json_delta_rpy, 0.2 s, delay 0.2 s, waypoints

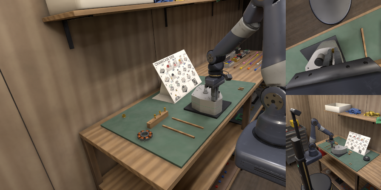R 360 -115 125, 0 0 -100, 11 99 0, 9. Base. Camera -8 766 581, 66 -64 -40, -73 -67 -13

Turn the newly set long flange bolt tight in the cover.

{"arm": {"position": {"x": -0.3, "y": 0.3, "z": -0.5}, "rotation": {"roll": 0.0, "pitch": 0.1, "yaw": 30.9}, "grip": 0.15}, "base": {"forward": 0.0, "left": 0.7, "turn_left": 0.0}}
